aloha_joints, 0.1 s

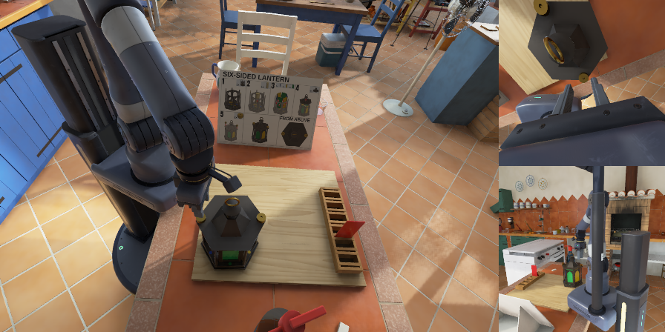R joints 25 4 113 2 62 138, 321 -112 249, 2 2 -100, 29 -96 -1, 36. Torso joints 483. Base. Camera 521 -353 748, -24 61 -75, 89 45 8
[0.429, 0.074, 1.976, 0.034, 1.081, 2.402, 0.33, 0.483, 0.000, 0.000, 0.000]

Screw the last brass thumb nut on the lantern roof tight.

[0.381, 0.046, 1.854, 0.026, 1.239, 2.342, 0.33, 0.483, 0.000, 0.000, 0.000]
